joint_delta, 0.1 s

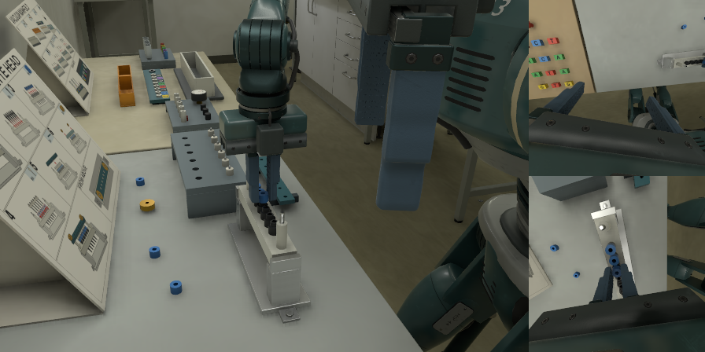R joints 113 8 -115 104 -71 65 -23, 372 19 118, 0 0 -100, -94 -34 0, 15. L joints 19 119 11 121 131 -100 33, 273 351 341, 0 0 -100, 0 -100 0, 110. Torso joints 409. Base. Camera 325 633 458, 7 -89 -46, -100 -7 0

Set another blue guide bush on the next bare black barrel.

R498498499498498498501485
